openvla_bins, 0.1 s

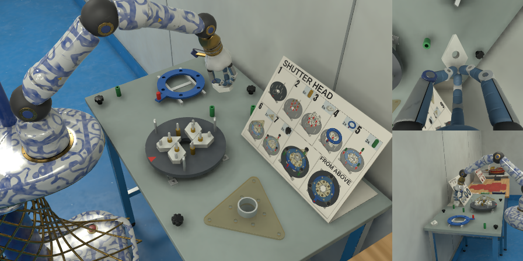R 106 -171 1430, 32 56 76, 82 -56 7, 4, tips 0 -9 146, 10 6 146, -8 5 146. Base. Camera 994, -4 -72 -69

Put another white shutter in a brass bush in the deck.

121 139 110 127 127 129 0 128 128 128 128 128 128 128 128 128 128 128 128
